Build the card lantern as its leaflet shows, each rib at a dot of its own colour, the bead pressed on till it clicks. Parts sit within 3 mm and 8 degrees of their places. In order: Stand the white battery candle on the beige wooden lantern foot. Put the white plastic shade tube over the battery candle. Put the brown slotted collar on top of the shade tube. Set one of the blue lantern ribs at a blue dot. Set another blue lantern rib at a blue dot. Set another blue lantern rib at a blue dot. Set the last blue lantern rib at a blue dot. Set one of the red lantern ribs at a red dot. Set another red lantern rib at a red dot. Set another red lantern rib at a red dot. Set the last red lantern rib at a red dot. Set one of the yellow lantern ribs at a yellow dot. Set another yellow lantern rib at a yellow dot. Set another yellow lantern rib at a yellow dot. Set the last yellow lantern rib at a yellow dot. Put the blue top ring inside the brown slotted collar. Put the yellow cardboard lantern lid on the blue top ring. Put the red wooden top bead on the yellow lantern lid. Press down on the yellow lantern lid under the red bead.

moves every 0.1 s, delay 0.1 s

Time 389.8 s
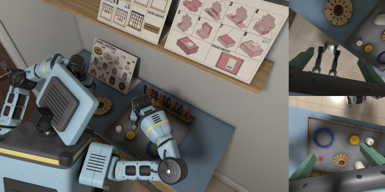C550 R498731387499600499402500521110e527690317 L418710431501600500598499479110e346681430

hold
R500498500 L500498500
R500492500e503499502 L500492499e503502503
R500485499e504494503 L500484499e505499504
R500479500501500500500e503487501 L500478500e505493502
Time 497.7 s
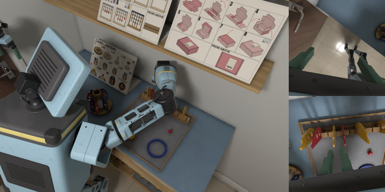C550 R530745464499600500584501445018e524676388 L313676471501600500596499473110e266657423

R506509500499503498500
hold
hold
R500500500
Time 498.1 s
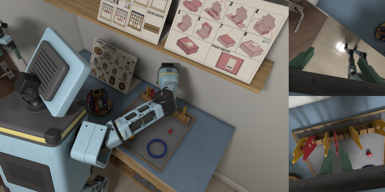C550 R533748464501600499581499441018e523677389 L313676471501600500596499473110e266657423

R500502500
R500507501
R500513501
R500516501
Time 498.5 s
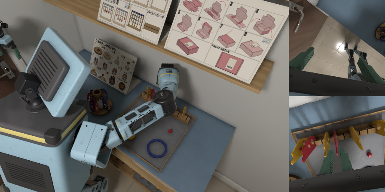C550 R533751464501600499581499442018e523678389 L313676471501600500596499473110e266657423

R500515500
R500509500
hold
hold
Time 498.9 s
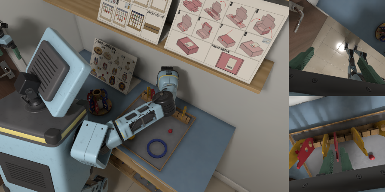C550 R533755464501600499581499442018e523680390 L313676471501600500596499473110e266657423

R500500500500500500482
R500500500
hold
hold
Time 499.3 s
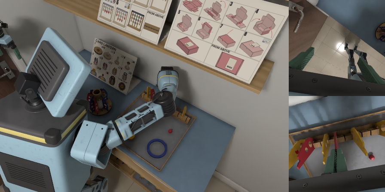C550 R533755464501600499581499442003e523680390 L313676471501600500596499473110e266657423

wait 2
R500489500
R499477500
R497465497
R493460491
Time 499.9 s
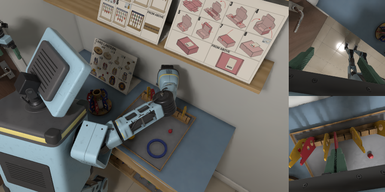C550 R533748464501600499581499442003e524677388 L313676471501600500596499473110e266657423

R483471478e509481476
R473488466
R465498470500498501500
R459500483499497501500
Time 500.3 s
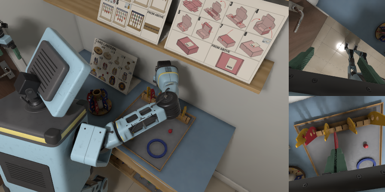C550 R524738453502600500581499442003e528671376 L313676471501600500596499473110e266657423

R456501503499495500500
R455500521500493500500
R454500528500493501500e482493535
R454500529500493501500e479493536
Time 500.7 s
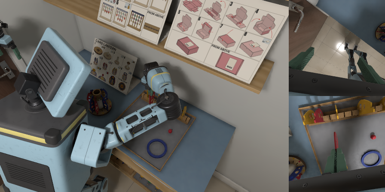C550 R505738456501600499586499449003e524669385 L313676471501600500596499474110e266657423

R455500529500493501500e477496536
R456501528500493500500e475499536
R455499528501493500500e473498534
R454500528501493500500e470498533
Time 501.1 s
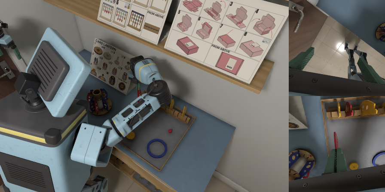C550 R485738469501600499591499458003e512667401 L313676471501600500596499473110e266657423

R455500528500493501500
R455500528500493501500
R455501528501493500500
R455500528501492500500
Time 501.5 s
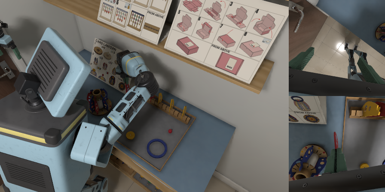C550 R466739481500600499595499468003e497669414 L313676471501600500596499473110e266657423

R455500528500493500500
R455500528500493500500
R455502526501493500500
R454504523501493501500
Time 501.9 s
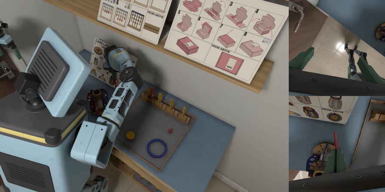C550 R446738493501600499598499479003e477674425 L313676471501600500596499473110e266657423

R454509516501492500500
R455514507501493500500
R467517490501496500500
R481518475500498499500
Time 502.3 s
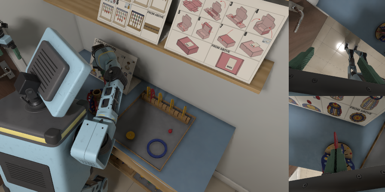C550 R426743497500600500599500489003e463679429 L313676471501600500596499473110e266657423

R492515472
R497511477e515492496
R499506488e507494498
Re502498499
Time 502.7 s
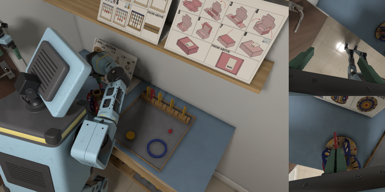C550 R423749487501600500600499490003e469676428 L313676471501600500596499473110e266657423

hold
hold
R501502499
R501503498
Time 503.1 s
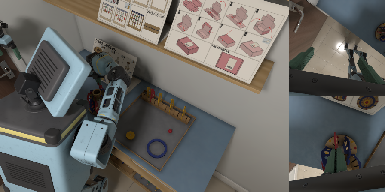C550 R423749487501600500600499490003e469676428 L313676471501600500596499473110e266657423

R501502497
R500500495
R499500492
R499500490
